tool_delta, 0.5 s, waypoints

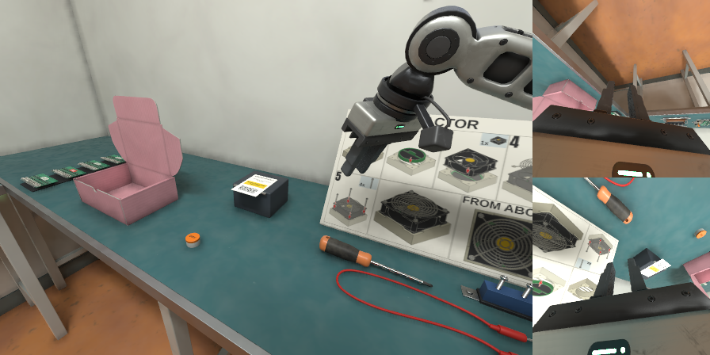R 162 150 386, -17 90 40, -92 0 -39, 24. L -455 150 126, -18 90 40, -92 0 -39, 24. Base. Head -23 24. Camera 342, 0 41 91, 100 0 0

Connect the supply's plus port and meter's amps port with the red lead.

R501500500500500501500 L500499500500500501500 B500500336
